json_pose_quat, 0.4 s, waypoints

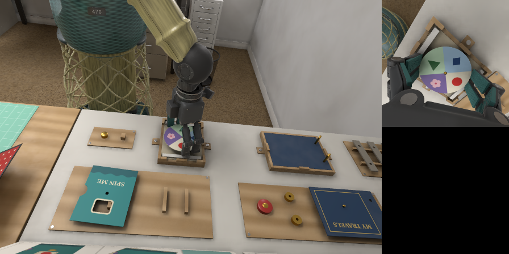R 703 226 31, 1 0 -100, 98 18 1, 102. Camera 1161 79 540, -68 25 -69, 22 97 13
{"arm": {"position": [0.703, 0.226, 0.031], "rotation": [0.004, 0.639, 0.769, 0.005], "gripper": 0.102}}

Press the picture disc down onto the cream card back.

{"arm": {"position": [0.703, 0.226, 0.027], "gripper": 0.098}}
